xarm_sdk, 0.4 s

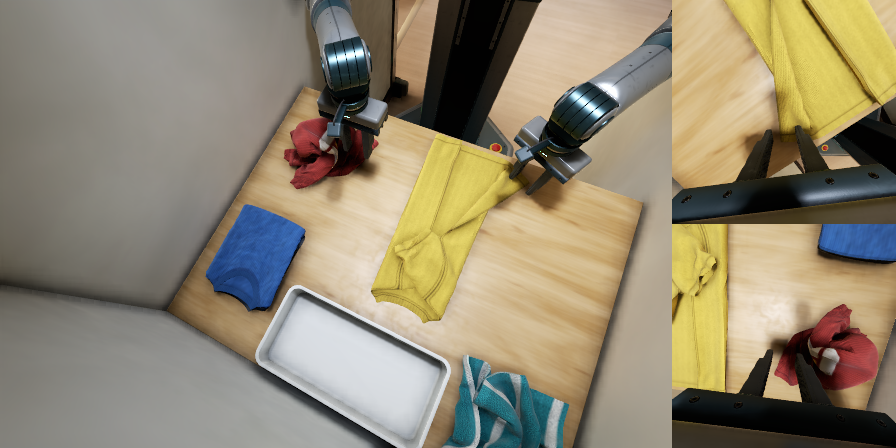R 393 -195 97, 0 1 -100, -15 -99 -1, 41. L 342 185 24, 0 0 -100, -59 -81 0, 41. Camera 789 -23 812, -27 -21 -94, -31 94 -12
right.set_servo_cartesian([392.5, -194.8, 97.1, -179.7, 0.1, -8.7])
right.set_gripper_position(272)
left.set_servo_cartesian([342.4, 184.7, 24.4, -179.9, 0.0, -36.0])
left.set_gripper_position(272)

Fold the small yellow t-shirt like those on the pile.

right.set_servo_cartesian([392.4, -195.1, 97.1, -179.7, 0.1, -8.7])
left.set_servo_cartesian([343.6, 184.7, 13.5, -179.9, 0.2, -37.7])
